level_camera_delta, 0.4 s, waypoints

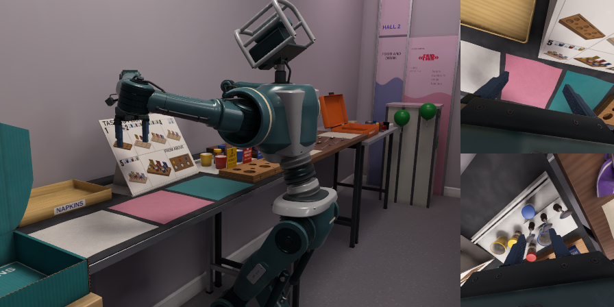R -10 257 1991, 0 100 -1, 84 0 54, 47. L -332 220 1348, 0 100 0, 52 0 86, 110. Base. Camera 1263, 0 19 98, 100 0 0

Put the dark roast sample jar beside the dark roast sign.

R468509516501474500501 L500500500 B500500500
